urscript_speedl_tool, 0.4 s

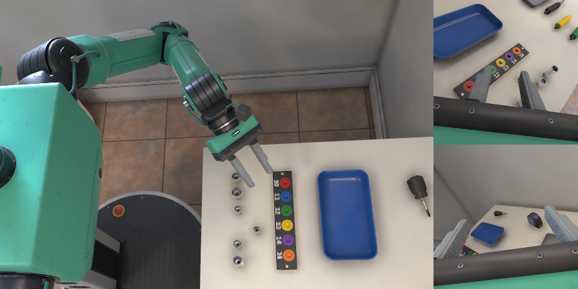R 18 769 -96, 76 15 64, 61 21 -77, 110. L -44 958 348, 47 56 -69, -78 -10 -61, 40. Camera 1085, -13 91 40, 99 14 0

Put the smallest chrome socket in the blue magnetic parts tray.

speedl(in_tool([0.000, 0.001, -0.001, 0.00, 0.00, 0.00]), a=5) # right
rq_move(0) # right
speedl(in_tool([-0.072, 0.132, 0.146, 0.24, -0.29, 0.05]), a=5) # left
rq_move(170) # left
